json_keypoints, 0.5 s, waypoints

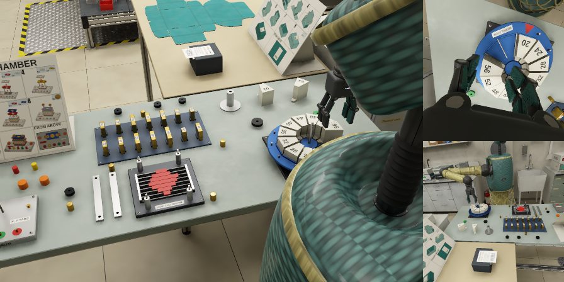R 528 -433 138, 0 0 -100, 30 95 0, 65. Base. Camera -159 391 899, 66 -39 -64, -51 -86 -1
{"arm": {"points": [528.1, -433.1, 258.3, 515.5, -473.5, 138.2, 541.4, -392.4, 138.4]}, "base": [0.0, 0.0, 0.000]}

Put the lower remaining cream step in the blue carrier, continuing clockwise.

{"arm": {"points": [639.2, -426.5, 282.8, 608.4, -457.1, 162.9, 668.5, -395.0, 162.8]}}
